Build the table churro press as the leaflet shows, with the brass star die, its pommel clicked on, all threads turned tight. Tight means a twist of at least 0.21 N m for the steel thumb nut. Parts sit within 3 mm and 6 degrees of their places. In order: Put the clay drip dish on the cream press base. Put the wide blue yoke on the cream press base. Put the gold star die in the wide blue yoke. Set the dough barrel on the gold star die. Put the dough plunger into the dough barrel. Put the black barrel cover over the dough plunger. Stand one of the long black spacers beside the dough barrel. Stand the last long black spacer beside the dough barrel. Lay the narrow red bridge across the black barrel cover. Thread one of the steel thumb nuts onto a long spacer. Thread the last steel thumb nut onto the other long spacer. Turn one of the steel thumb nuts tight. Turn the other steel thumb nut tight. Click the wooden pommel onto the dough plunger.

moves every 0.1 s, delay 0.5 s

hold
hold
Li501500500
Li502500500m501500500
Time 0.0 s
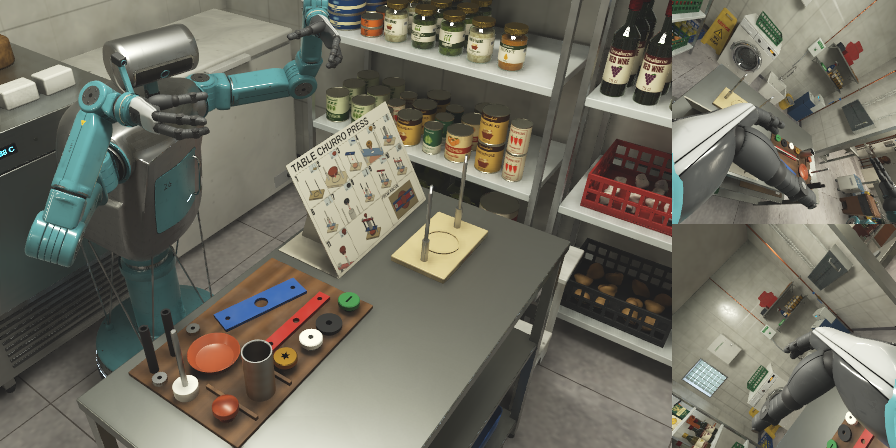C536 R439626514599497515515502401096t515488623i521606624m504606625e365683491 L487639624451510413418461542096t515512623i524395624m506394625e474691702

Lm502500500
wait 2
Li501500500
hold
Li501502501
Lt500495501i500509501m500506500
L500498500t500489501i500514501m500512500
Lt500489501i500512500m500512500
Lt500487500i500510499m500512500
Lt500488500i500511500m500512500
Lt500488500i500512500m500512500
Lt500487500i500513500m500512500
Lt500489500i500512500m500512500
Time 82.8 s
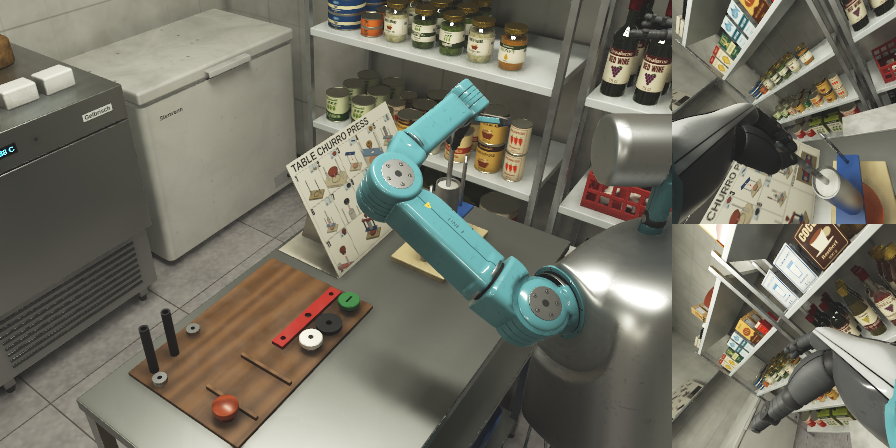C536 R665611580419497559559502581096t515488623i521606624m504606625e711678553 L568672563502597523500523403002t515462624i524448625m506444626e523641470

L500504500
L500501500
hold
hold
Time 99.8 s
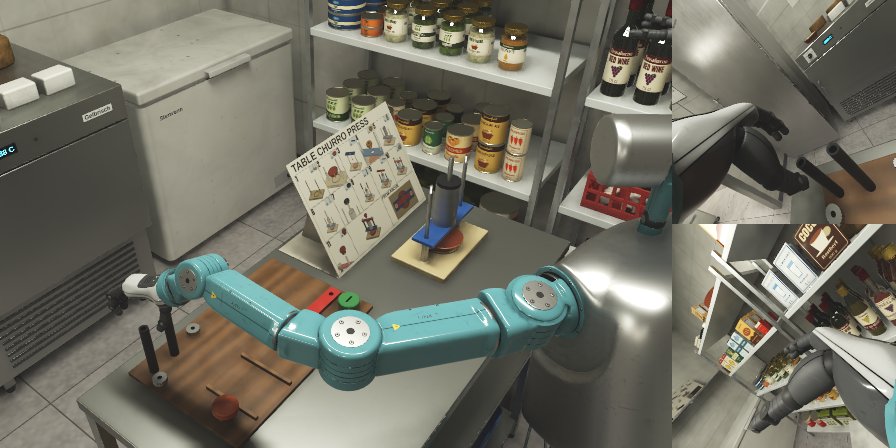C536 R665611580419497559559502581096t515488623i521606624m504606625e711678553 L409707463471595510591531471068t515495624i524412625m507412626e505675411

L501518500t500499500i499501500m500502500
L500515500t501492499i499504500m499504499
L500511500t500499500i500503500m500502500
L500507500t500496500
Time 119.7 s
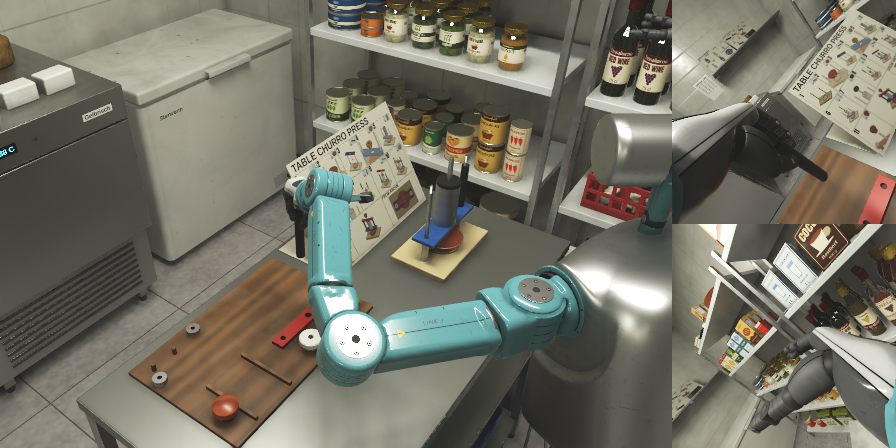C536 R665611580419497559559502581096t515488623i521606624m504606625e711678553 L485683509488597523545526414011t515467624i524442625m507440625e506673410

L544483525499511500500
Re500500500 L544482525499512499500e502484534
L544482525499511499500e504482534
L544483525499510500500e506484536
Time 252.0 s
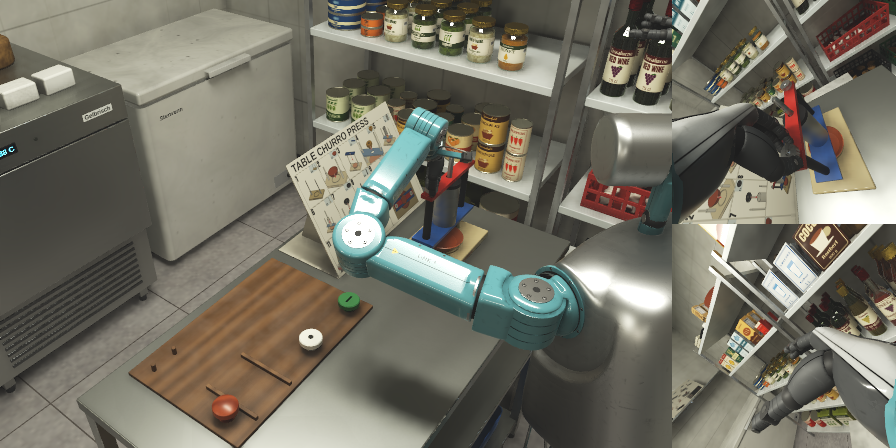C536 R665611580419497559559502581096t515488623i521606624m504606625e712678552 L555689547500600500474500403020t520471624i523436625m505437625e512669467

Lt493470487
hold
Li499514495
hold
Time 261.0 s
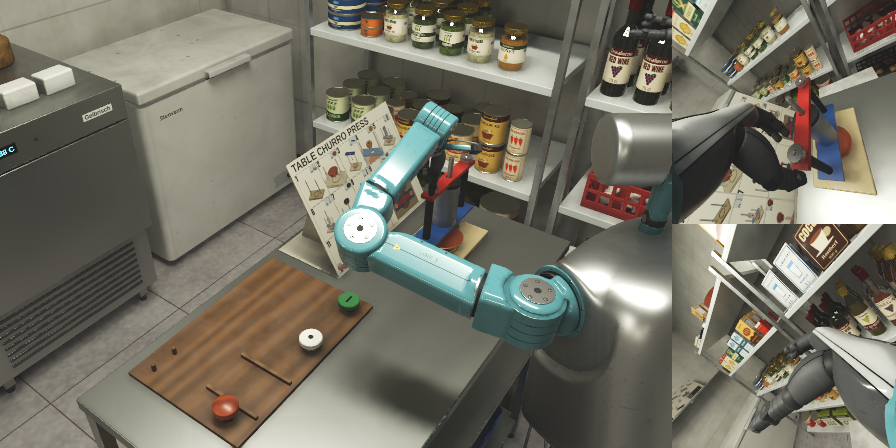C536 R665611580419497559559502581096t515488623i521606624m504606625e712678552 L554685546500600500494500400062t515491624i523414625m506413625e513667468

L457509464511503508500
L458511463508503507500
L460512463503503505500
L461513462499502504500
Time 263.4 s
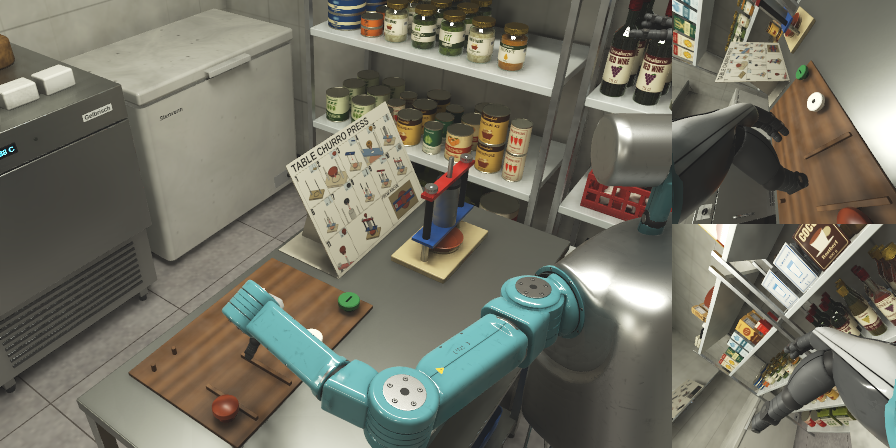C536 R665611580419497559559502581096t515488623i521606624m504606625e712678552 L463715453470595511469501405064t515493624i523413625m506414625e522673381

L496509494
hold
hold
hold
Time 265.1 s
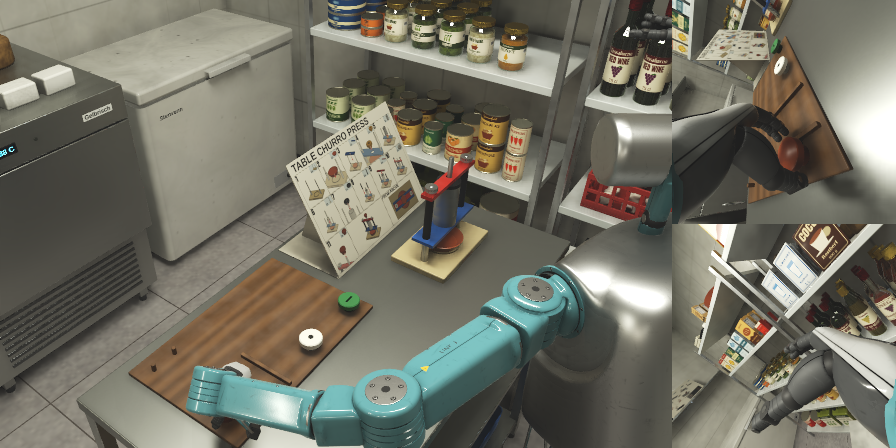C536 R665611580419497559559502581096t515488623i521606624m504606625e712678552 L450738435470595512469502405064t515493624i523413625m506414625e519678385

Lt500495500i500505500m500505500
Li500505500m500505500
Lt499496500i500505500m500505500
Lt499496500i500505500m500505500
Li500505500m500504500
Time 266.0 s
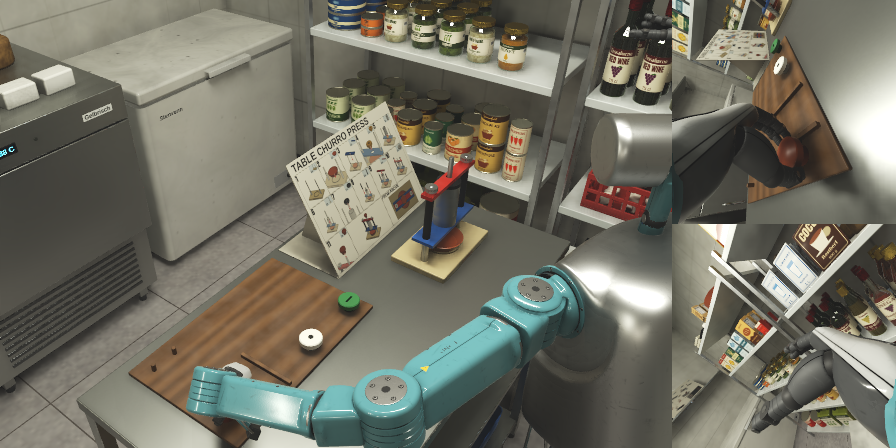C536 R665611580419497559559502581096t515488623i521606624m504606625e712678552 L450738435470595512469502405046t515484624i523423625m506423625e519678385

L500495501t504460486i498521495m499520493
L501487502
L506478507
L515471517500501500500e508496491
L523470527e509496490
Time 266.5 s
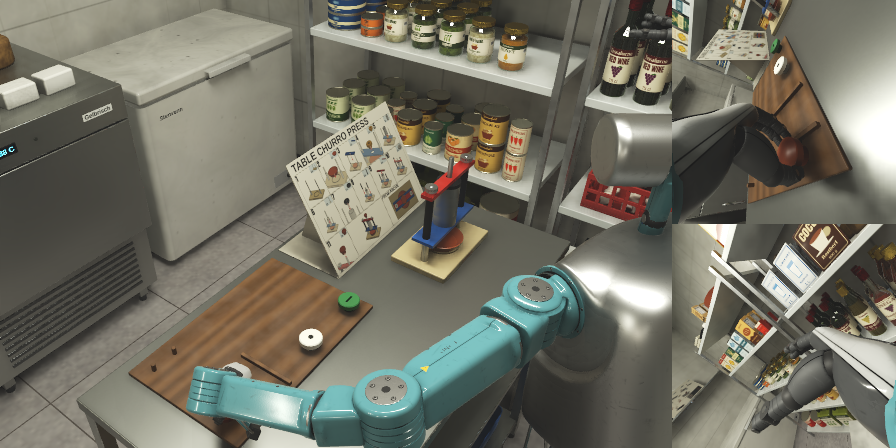C536 R665611580419497559559502581096t515488623i521606624m504606625e712678552 L450738435470595512469502405042t515482624i524425625m506425625e519678385

L529473534500502500500
L532477538500502500500
L533479539500503500500
L533480539500504500500
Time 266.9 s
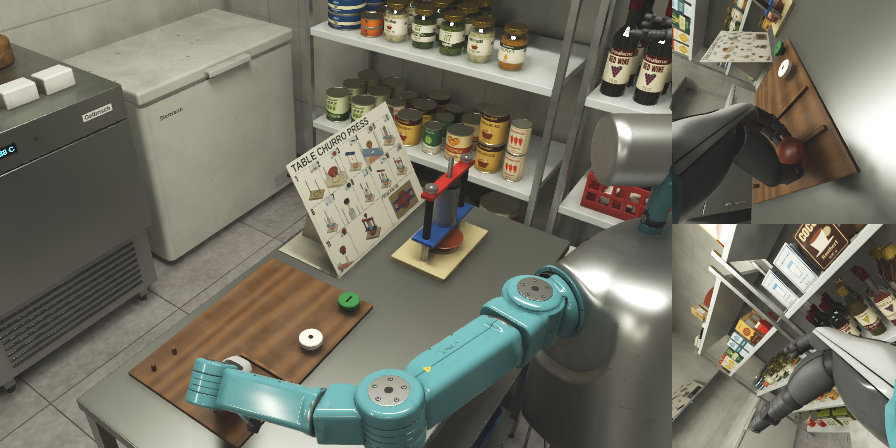C536 R665611580419497559559502581096t515488623i521606624m504606625e712678552 L451733436469595512469502405041t515481624i524425625m505425625e520677384

L533480540501504499500
L533481540501504499500
L533480539501505500500
L533480539500505500500
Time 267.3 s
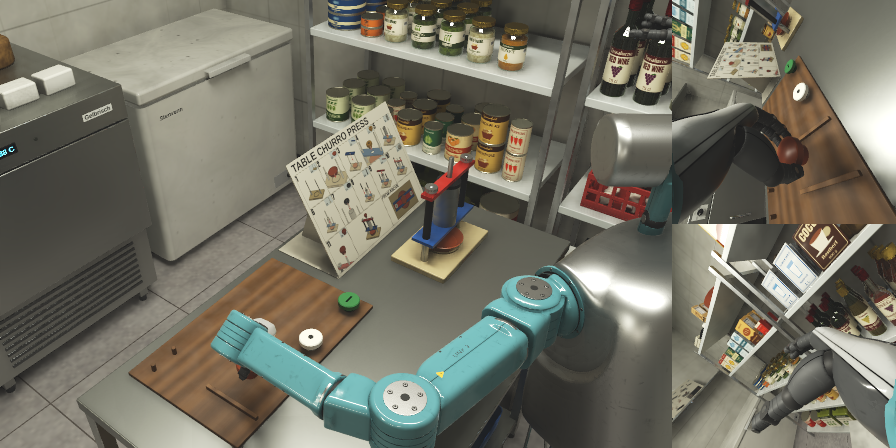C536 R665611580419497559559502581096t515488623i521606624m504606625e712678553 L463721449469594512467501406041t516481624i524425625m505425625e523674380

L533480540500505500500
L533481540500505499500
L533481539501505499500
L534480539501504500500
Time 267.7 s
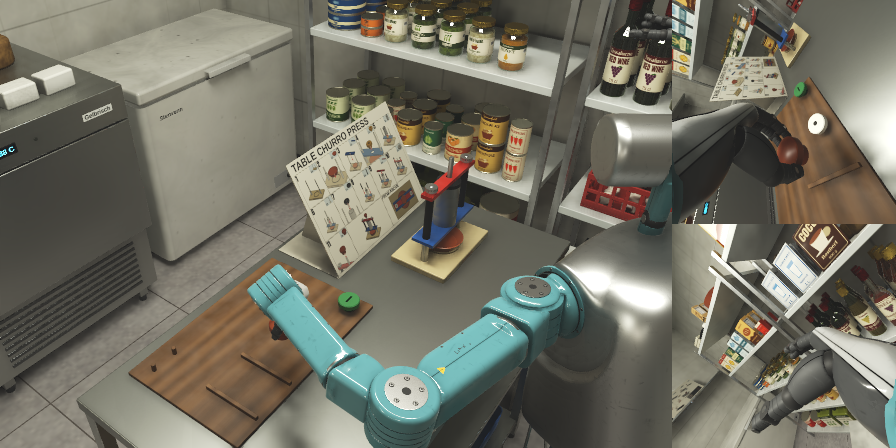C536 R665611580419497559559502581096t515488623i521606624m504606625e712678553 L477713466470595514462501407041t516481624i524425625m505425625e522672382

L534480539500504500500
L534481539500505500500
L534482539501505500500
L534482539501505500500e483502546
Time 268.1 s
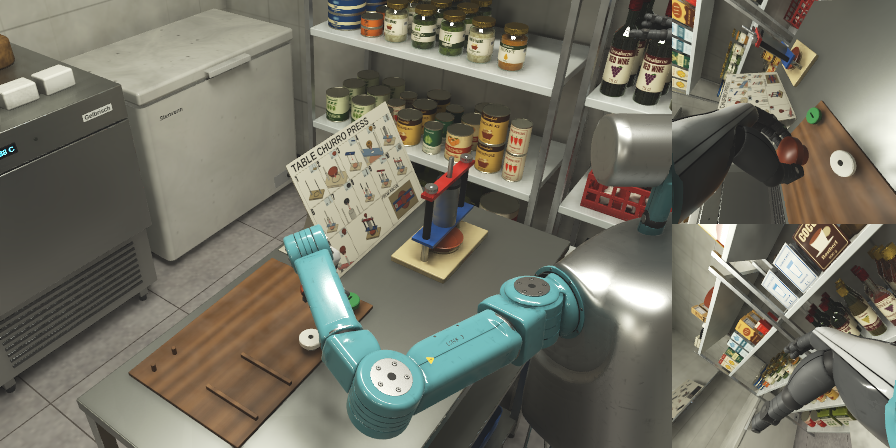C536 R665611580419497559559502581096t515488623i521606624m504606625e712678553 L492704482471595515455501410041t516481624i524425625m505425625e516671389

L534481539501505499500e487498549
L535481539500504500500e490496551
L535483539500504500500e494494553
L535483539501505500500
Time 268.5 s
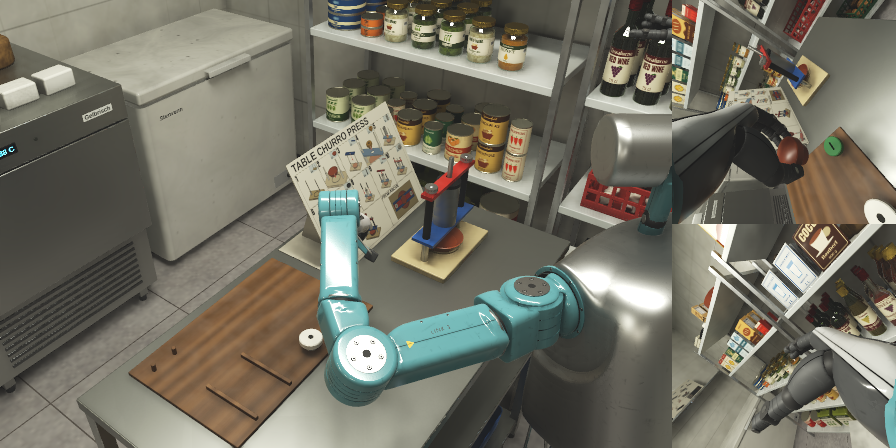C536 R665611580419497559559502581096t515488623i521606624m504606625e712678553 L507696498472595517450501414041t516481624i524425625m505425625e508673403

L535482539501505500500
L535482538500505500500
L535482538500504500500
L535482538501504500500
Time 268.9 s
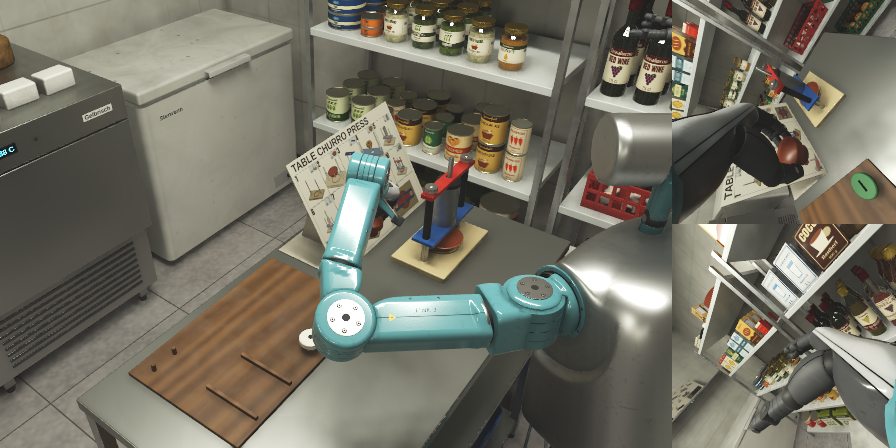C536 R665611580419497559559502581096t515488623i521606624m504606625e712678552 L522688514474595519444501417041t516481624i524425625m505425625e503672424

L535481539501504500500
L535482539501503500500e522483544
L536484539501503500500e526481542
L535486537t502461486m501520494e528483539
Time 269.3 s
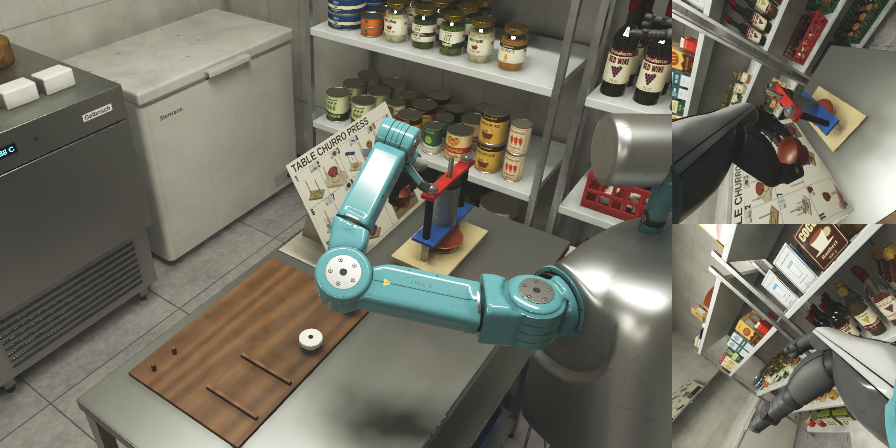C536 R665611580419497559559502581096t515488623i521606624m504606625e712678552 L537681531475595521438501421041t516481624i524425625m505425625e505669447

L532490534e528488535
L525497527501501500500e521493524
L515505517
L507507509
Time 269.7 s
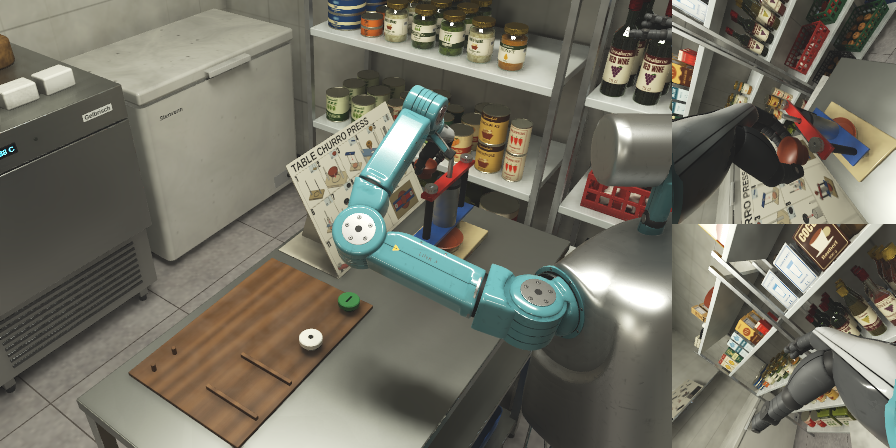C536 R665611580419497559559502581096t515488623i521606624m504606625e712678552 L553673547476595522434501424041t516481624i524425625m505425625e513663468

hold
L501501500
L500500499500500500500
Lt505461486i497522494
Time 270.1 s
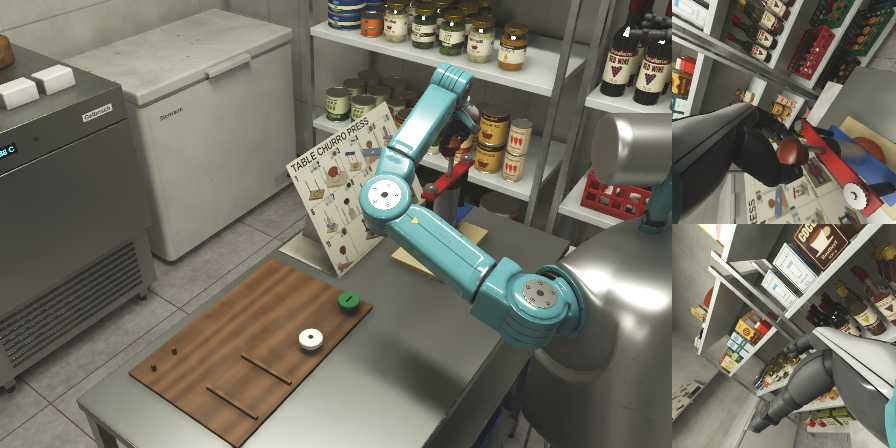C536 R665611580419497559559502581096t515488623i521606624m504606625e712678552 L567669561477595523433501426041t514481624i524425625m507425625e525657482

L499503500
L499509499499500500500
L499512499
L500510500
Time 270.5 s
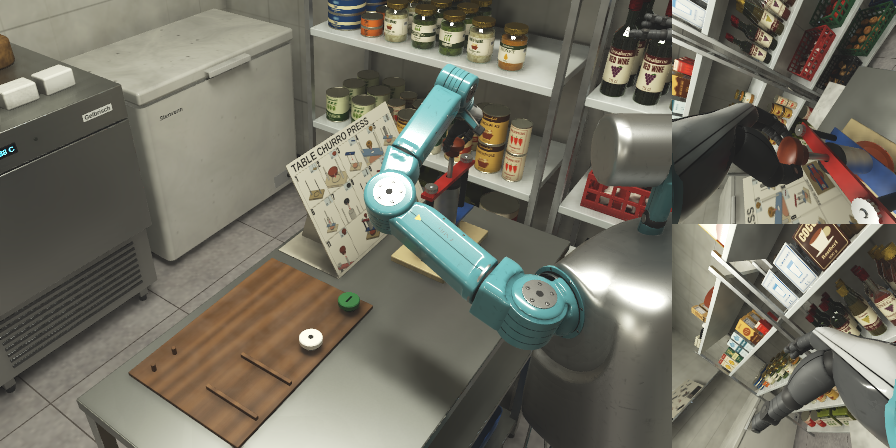C536 R665611580419497559559502581096t515488623i521606624m504606625e712678552 L569671563477594524433502426041t514481624i524425625m507425625e526658483

L500508500
L500506500
L500505500
L500507500
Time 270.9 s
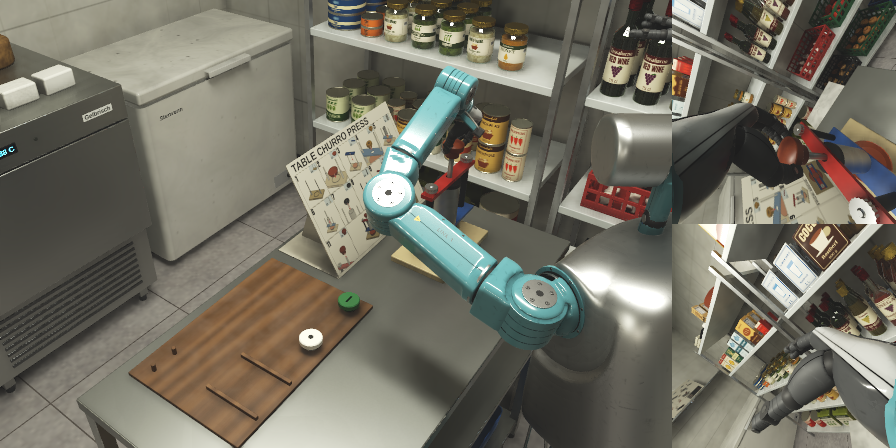C536 R665611580419497559559502581096t515488623i521606624m504606625e712678552 L569673563477595523433501426041t515481624i524425625m507425625e525659483

L500508500
hold
Lt506461486m499520493
L500507500498500501500
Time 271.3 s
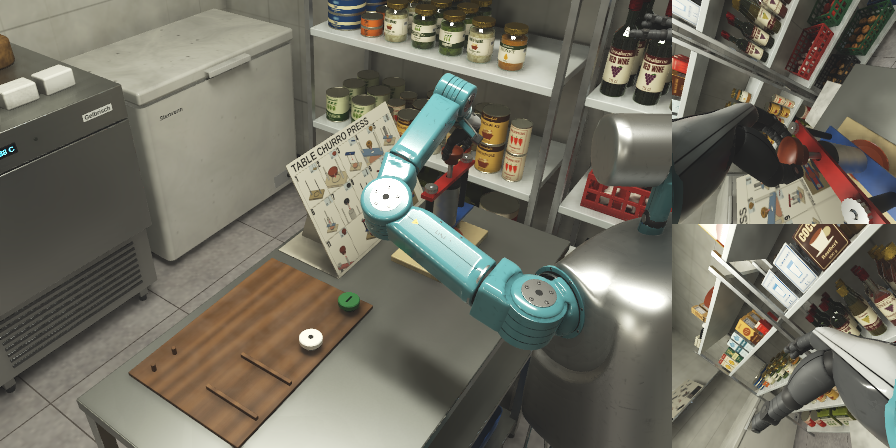C536 R665611580419497559559502581096t515488623i521606624m504606625e712678552 L568676563477595523433501426041t515481624i524425625m507425625e525660483

hold
hold
L499508500
L499510501
L499511501
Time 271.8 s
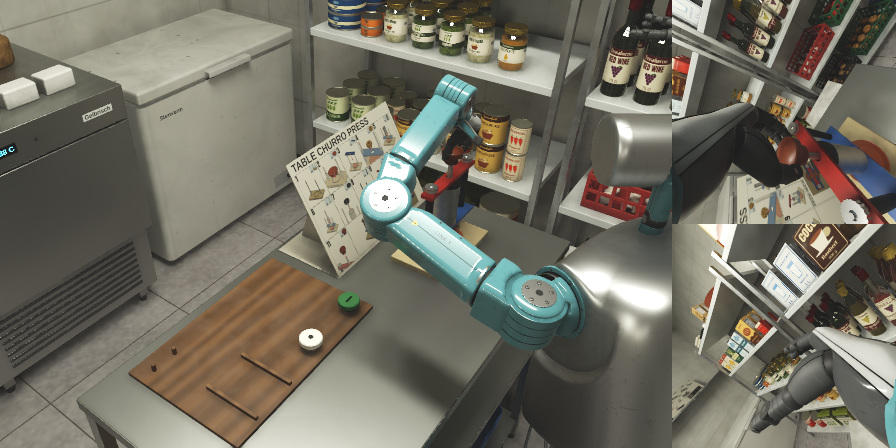C536 R665611580419497559559502581096t515488623i521606624m504606625e712678552 L569676562477594524433502426041t514481624i524425625m507425625e524661483

L499512500
Lt507460486i497521495m499520493
L499512500t505460486i498521495
hold
hold
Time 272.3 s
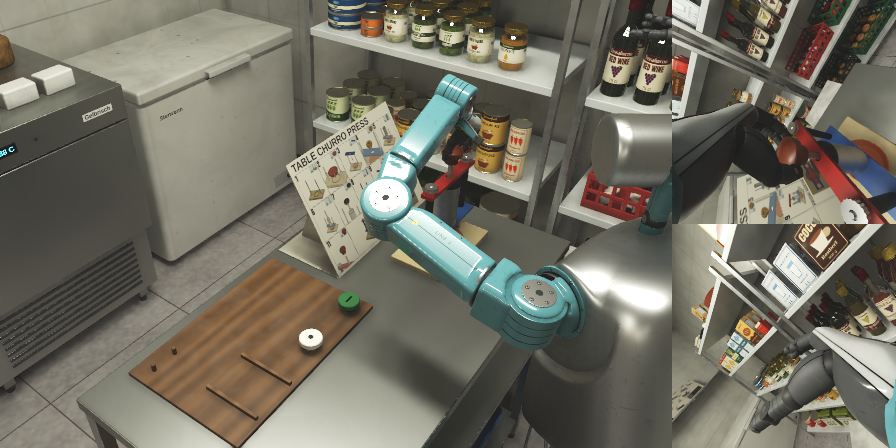C536 R665611580419497559559502581096t515488623i521606624m504606625e712678552 L569676562476594524433502426041t514481624i524425625m507425625e524661483

L499509501
L499507500
L499504500
L499501500
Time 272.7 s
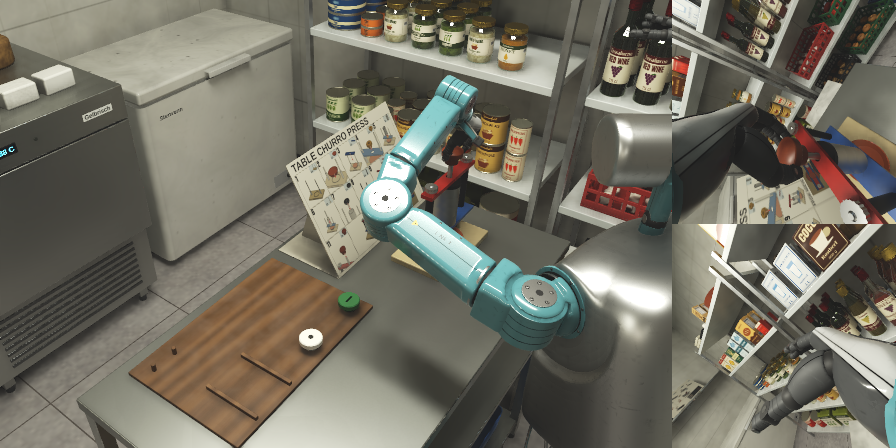C536 R665611580419497559559502581096t515488623i521606624m504606625e712678552 L569676562476594524433502426041t514481624i524426625m506425625e524661483

L499499500
L499498500
L499499500
hold
L500500500
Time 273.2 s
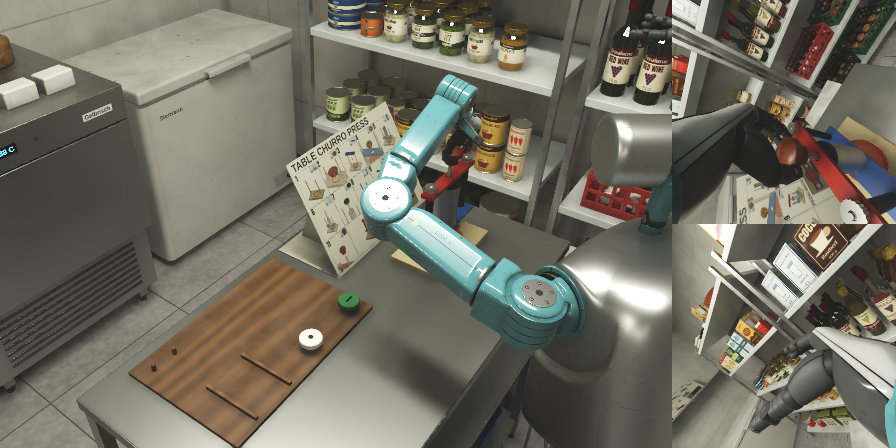C536 R665611580419497559559502581096t515488623i521606624m504606625e712678552 L569676562476594523433502426041t514481624i524426625m506425625e524661483

L500501500
Lt502460486
hold
hold
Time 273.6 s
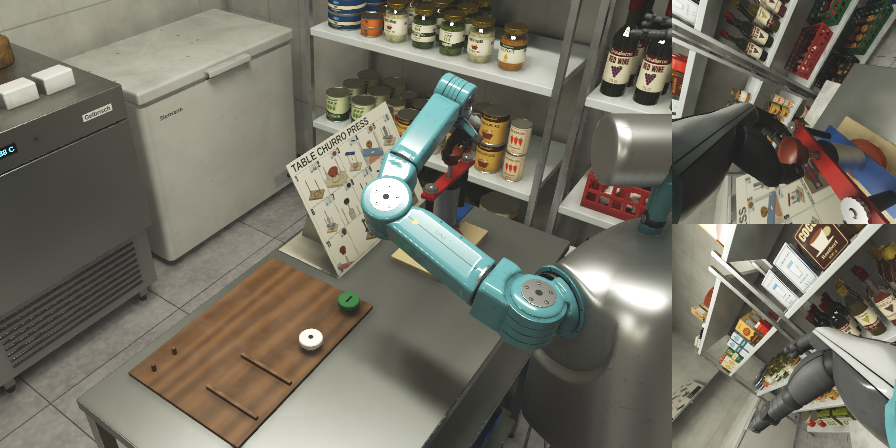C536 R665611580419497559559502581096t515488623i521606624m504606625e712678552 L568676563476595522433501426041t516481624i525425625m507426625e525661483

hold
L500501499t502469491i498516496m499515495
L500502499t500489498i499505499m500505499
Lt500501500i500499500m500499500
L500501500t500501500i500499500
Lt500501500i500498500m500498500
L500501500t500501500i500498500m500498500
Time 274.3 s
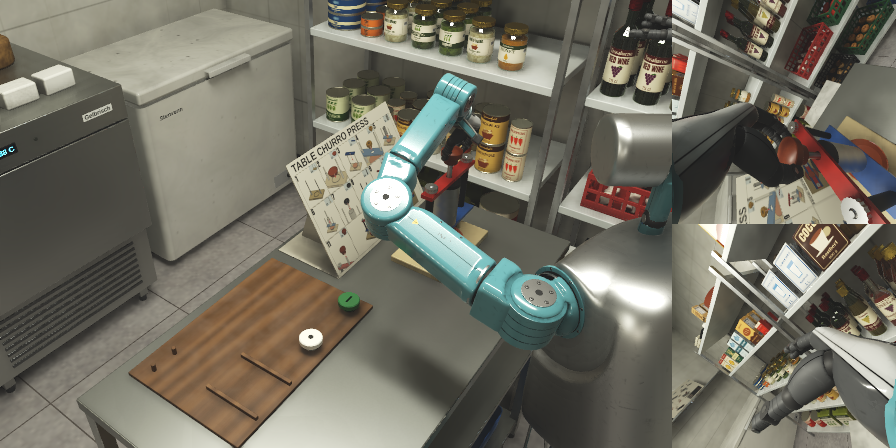C536 R665611580419497559559502581096t515488623i521606624m504606625e712678552 L568676563476595522433501426041t515481624i525426625m507426625e525661483

Lt501506500i500494500m500495500
L500498500t501512500i500489500m500488500
L500490500t501514500i500485500m500485500
L499481500t500513500i499486500m500486500
L497475496501499499500i499493500m500493500
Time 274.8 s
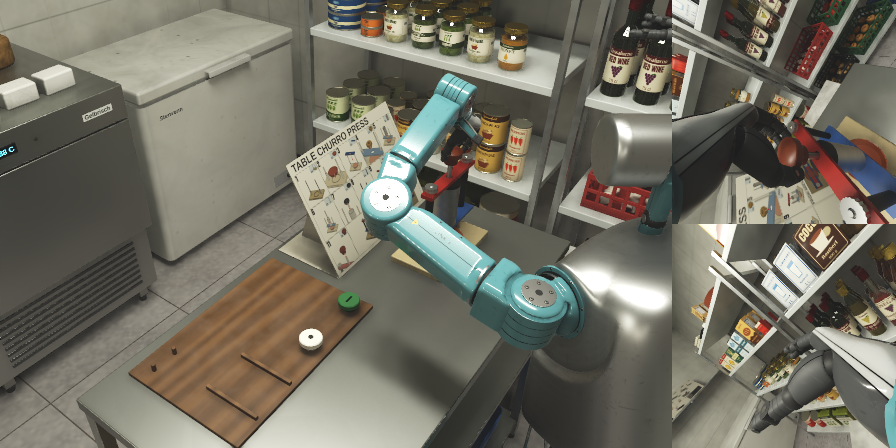C536 R665611580419497559559502581096t515488623i521606624m504606625e712678552 L568676562476595522433501426045t515484624i524424625m506424625e525661483

L493475491501497498500t500503500
L485481480502494495500
L478488470504490492500e475502469
L473490463506487490500e470505459
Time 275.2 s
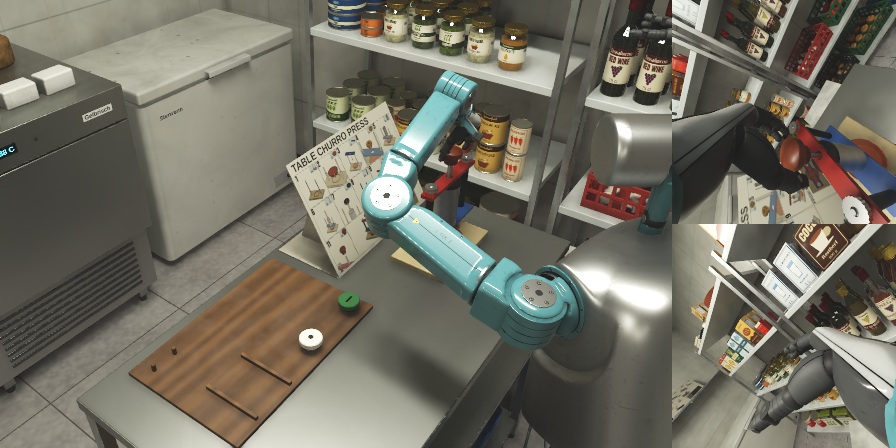C536 R665611580419497559559502581096t515488623i521606624m504606625e712678552 L568674562476595522433500426071t515496625i524410626m506410625e525660483

L471489461507486490500
L472490461506487490500
L474492464506489492500
L479494471504493495500
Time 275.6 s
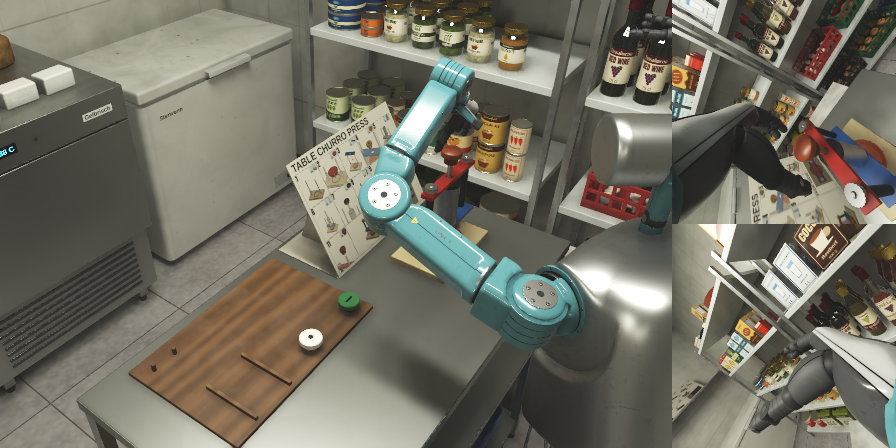C536 R665611580419497559559502581096t515488623i521606624m504606625e712678552 L564665557480595523438506422080t515501625i524406625m506406625e523656480

L486496480501497498500
L493498491500499499500
hold
L500500500
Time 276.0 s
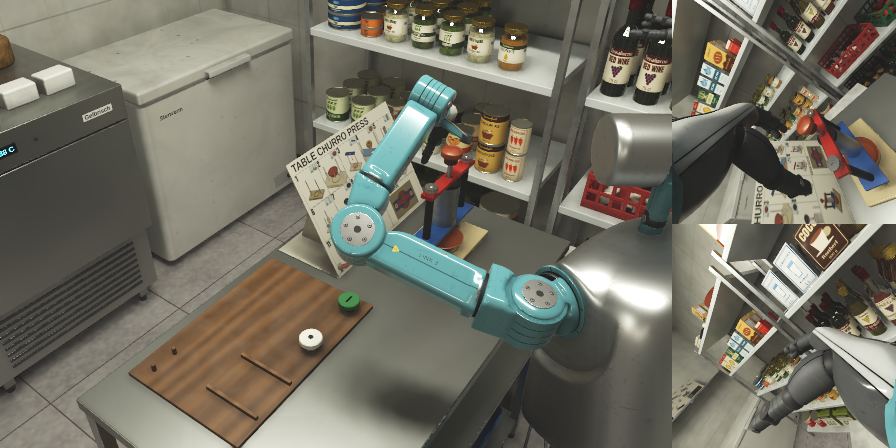C536 R665611580419497559559502581096t515488623i521606624m504606625e712678552 L552660541489595529456522413080t515501625i524406625m506406625e511660462

hold
hold
hold
hold
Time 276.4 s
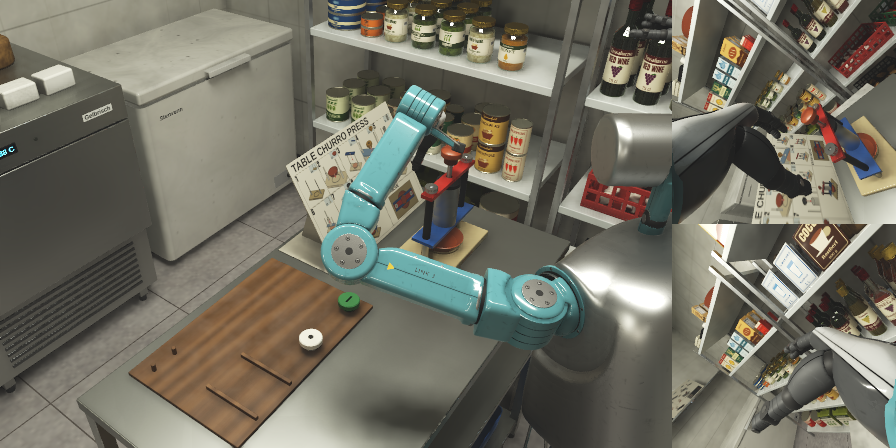C536 R665611580419497559559502581096t515488623i521606624m504606625e712678552 L547659534490594532461526412080t515501625i524406625m506406625e507662452

hold
hold
hold
hold
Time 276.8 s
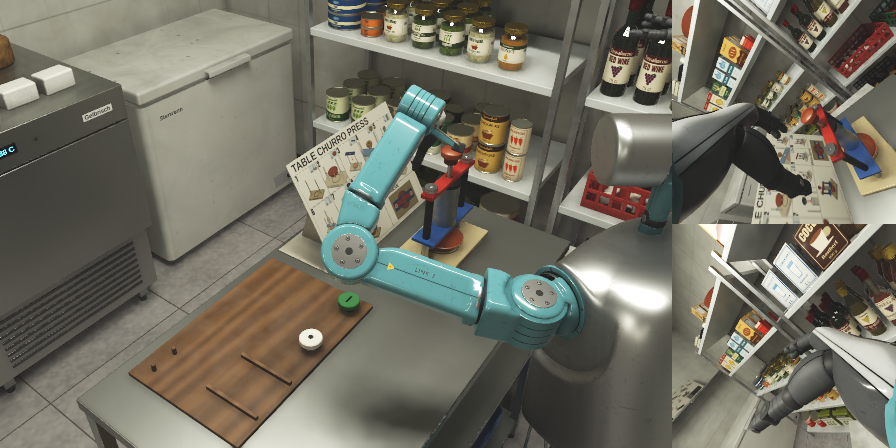C536 R665611580419497559559502581096t515488623i521606624m504606625e712678552 L547659534490594531461525412080t515501625i524406625m506406625e507662452

hold
hold
hold
hold
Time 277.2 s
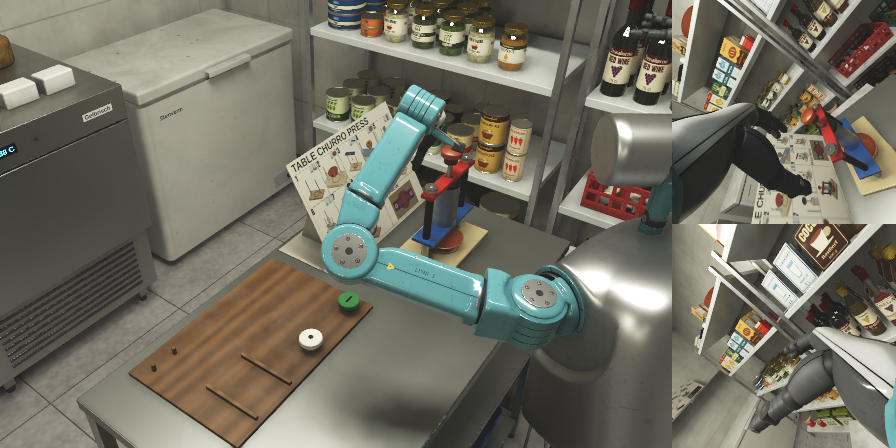C536 R665611580419497559559502581096t515488623i521606624m504606625e712678552 L547659534490594531461525412080t515501625i524406625m506406625e507662452

done
